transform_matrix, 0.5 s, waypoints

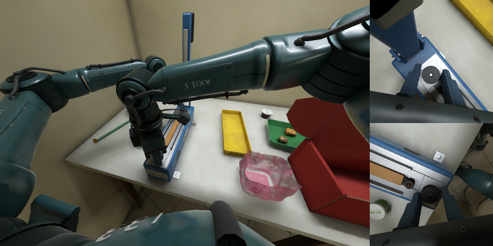R 299 155 96, 0 0 -100, -80 -60 0, 35. L 566 147 99, 28 -37 -89, -80 -60 1, 35. Base. Head 14 40. Camera 112 21 404, 74 19 -65, 25 -97 0
right matrix: 0.596 -0.803 0.001 0.299 -0.803 -0.596 -0.002 0.155 0.002 0.001 -1.000 0.096; gripper: 0.035
left matrix: 0.536 -0.798 0.275 0.566 -0.706 -0.602 -0.373 0.147 0.463 0.006 -0.886 0.099; gripper: 0.035
base: 0.000 0.000 0.000
head: 0.251 0.701

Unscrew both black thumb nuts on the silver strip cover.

right matrix: 0.601 -0.799 0.001 0.299 -0.799 -0.601 -0.002 0.154 0.002 0.001 -1.000 0.096; gripper: 0.023
left matrix: 0.533 -0.799 0.279 0.565 -0.709 -0.602 -0.367 0.147 0.461 -0.002 -0.887 0.099; gripper: 0.023
head: 0.251 0.698
